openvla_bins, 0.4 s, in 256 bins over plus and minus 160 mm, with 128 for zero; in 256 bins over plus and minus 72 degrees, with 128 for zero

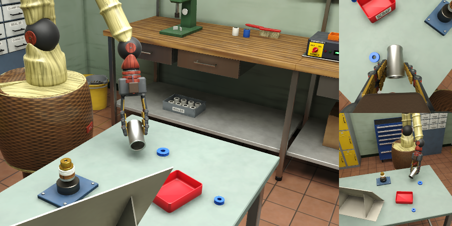R -120 57 1359, 6 99 9, -98 8 -20, 53. Camera 704, 2 -91 -42

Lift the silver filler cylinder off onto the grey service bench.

117 132 99 154 126 133 85
